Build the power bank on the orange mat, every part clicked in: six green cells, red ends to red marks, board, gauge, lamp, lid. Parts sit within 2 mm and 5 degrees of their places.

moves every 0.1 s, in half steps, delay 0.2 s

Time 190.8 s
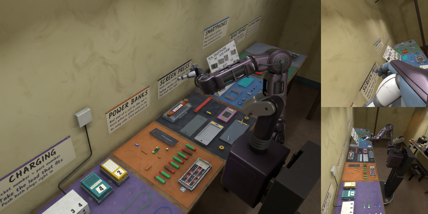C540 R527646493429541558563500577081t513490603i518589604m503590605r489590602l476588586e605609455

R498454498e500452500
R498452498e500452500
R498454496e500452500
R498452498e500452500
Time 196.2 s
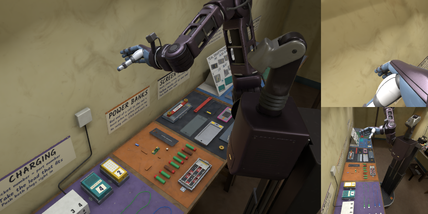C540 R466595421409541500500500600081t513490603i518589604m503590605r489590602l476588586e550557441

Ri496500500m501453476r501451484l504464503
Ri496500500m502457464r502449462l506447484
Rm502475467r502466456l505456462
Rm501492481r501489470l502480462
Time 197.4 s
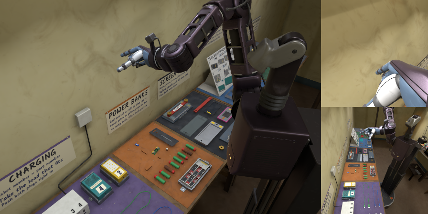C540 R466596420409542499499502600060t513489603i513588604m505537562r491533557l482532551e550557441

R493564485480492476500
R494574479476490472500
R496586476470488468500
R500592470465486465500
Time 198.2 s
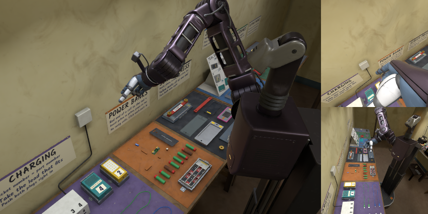C540 R466625412432566469494537593060t513489603i513588604m505537562r491533556l482532550e538566451

R530594448441490455500e457580559
R534586444437492455500e461588559
R538578445433496455500e467600562
R538566447429500456500
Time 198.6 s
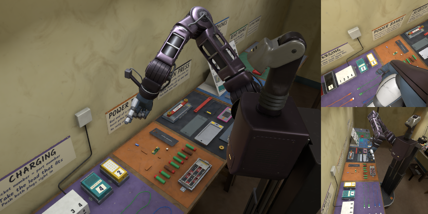C540 R472646401457565437505571570060t513489603i513588604m505537562r491533556l482532550e526584464

R536556453425508458500
R529546462423514458500
R520538471423522460500
R509532485425530462500
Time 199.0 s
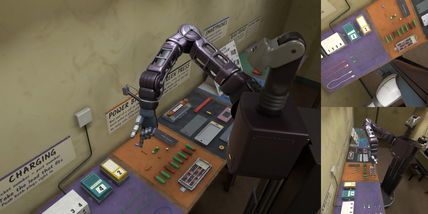C540 R479656391469539413530590530060t513489603i513588604m505537562r491533556l482532550e523603475

R500528500429538462500
R495530514433542463500
R488532523437546463500e553612538
R488534527443546461500e554604528
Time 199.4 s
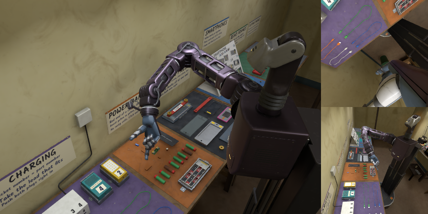C540 R479661391454506412554581478060t513489603i513588604m505537562r491533556l482532550e528625484

R488536527449546460500e555596520
R488536525453542460500
R490538523455542458500
R492540527455540456500
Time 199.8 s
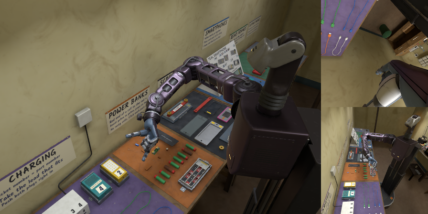C540 R475667397429493430558551437060t513489603i513588604m505537562r491533556l482532550e538643488

R494546532457540455500
R495554542461542455500
R498562548465542455500
R506570555467544453500
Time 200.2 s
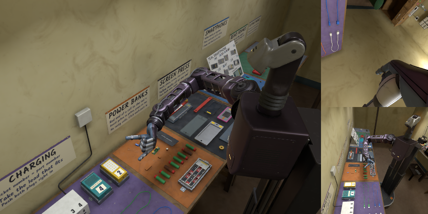C540 R473676404412500452547514413060t513489603i513588604m505537562r491533556l482532550e547655489

R513576559470544452500
R521580564474542452500
R529584566478542452500
R537588569480540452500
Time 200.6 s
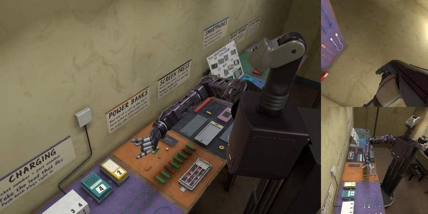C540 R474691417405522476520484403060t513489603i513588604m505537562r491533556l482532550e561664488

R545588570482540452500
R553586568484538453500
R561584565488536453500
R567580563489534455500
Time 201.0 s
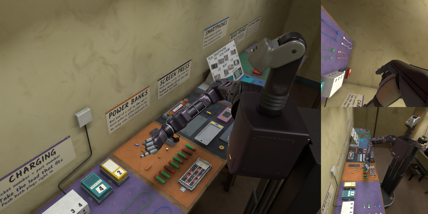C540 R482708431413549496488471405060t513489603i513588604m505537562r491533556l482532550e575667488

R572576560489532457500
R574570556491530457500
R576562552493528459500
R577554548495526461500
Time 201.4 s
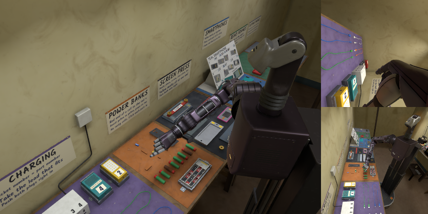C540 R496723444432573508460472413060t513489603i513588604m505537562r491533556l482532550e586665487

R577550544495524463500e546480496
R573544540495522465500
R572538534494520467500
R568530531496518470500
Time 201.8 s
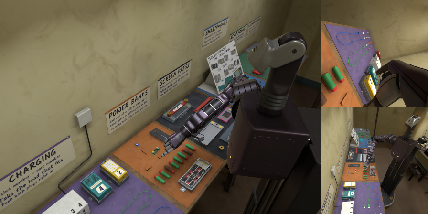C540 R512733453453587514441480422060t513489603i513588604m505537562r491533556l482532550e595661487

R562526527498516474500
R556522524498514476500e524480500
R551518520498512480500e520482500
R545512515497510482500e516484499
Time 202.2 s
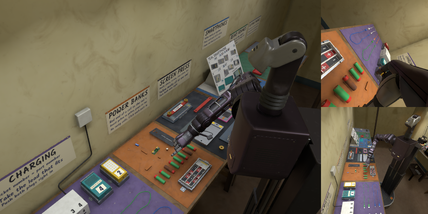C540 R525739459471594516430490429060t513489603i513588604m505537562r491533556l482532550e599657487

R537510513499508484500
R531508510499508486500
R525506508499506488500
R518504505499504492500
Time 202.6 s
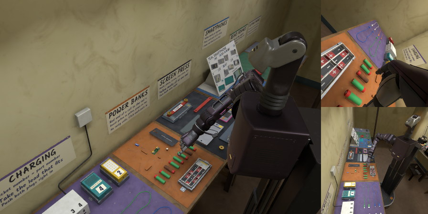C540 R533741462482597516425497434060t513489603i513588604m505537562r491533556l482532550e602654487

R510502503500502496500
R504500500500502498500
R500500498
hold
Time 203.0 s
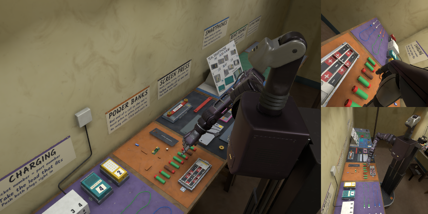C540 R536742463486598516424500435060t513489603i513588604m505537562r491533556l482532550e603652487

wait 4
R496498498
R496498496
hold
hold
hold
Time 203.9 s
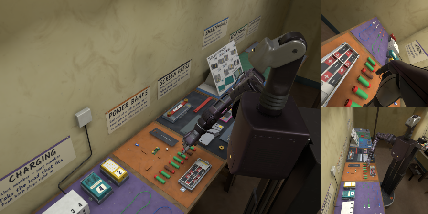C540 R535742463486598516424500435060t513489603i513588604m505537562r491533556l482532550e603653487

R498502500502500500500t500508501i500492501
R498506502504498502500t500512501i500488501
R496512504506496504500t500514501i500488501
R494518506508496507500t500512500i500493499
R491522507509496509500t500512500i500493499
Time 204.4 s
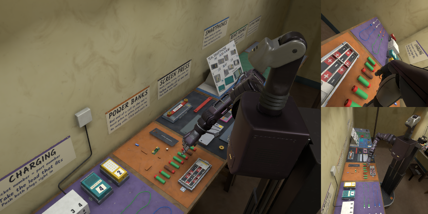C540 R535743463485597517424500435046t513498604i513577607m505537562r491533556l482532550e603654487

R491522507511496509500t500506500i500491499
R493522508511494509500t500505500i500496500
R491522507511494509500t500503500i500495500
R491524507509494509500t500503500
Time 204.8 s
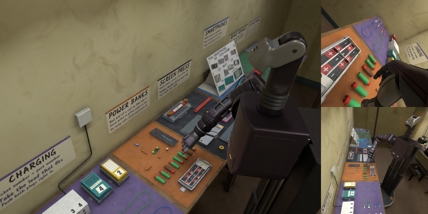C540 R534747465479595522426500433030t513510605i513568605m505537562r491533556l482532550e604658484

R491524507509494509500t500501500
R493524508509494511500t500506499i500493499m500500499r500501499l500501499
R493522508511496511500t500502500i500497500m501500500
R491522509511496511500t500501500i500501500m500500501
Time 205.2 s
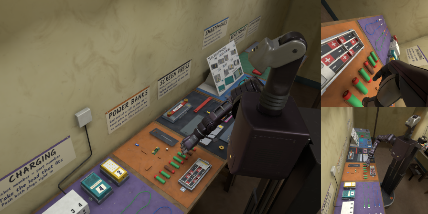C540 R532751467474593527429500430026t513512605i513565605m505537562r491533556l482532550e604661483

R491522509511494509500m500500501l501500501
R491524509509494509500r500500501
R491524509509494509500
R491524509509496511500
